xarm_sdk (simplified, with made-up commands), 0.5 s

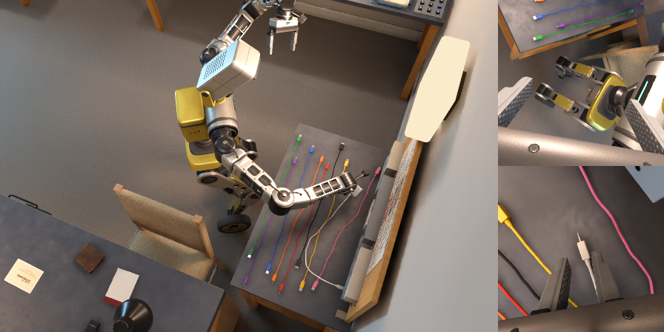R 552 -361 66, 28 19 -94, 54 -84 -1, 26. L 337 130 464, -20 -53 -82, -84 -34 43, 110. Base. Camera 133 -1011 1823, 0 43 -90, 98 -15 -8
right.set_servo_cartesian([551.6, -361.1, 65.8, -179.5, -20.0, 32.5])
right.set_gripper_position(200)
left.set_servo_cartesian([336.8, 129.9, 464.5, 152.4, -22.1, -56.6])
left.set_gripper_position(850)
base.move(0.0, 0.0, 0.0)

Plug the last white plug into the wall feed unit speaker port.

right.set_servo_cartesian([554.0, -360.2, 54.6, -179.8, -25.0, 32.4])
left.set_servo_cartesian([336.8, 129.8, 464.4, 152.4, -22.1, -56.6])
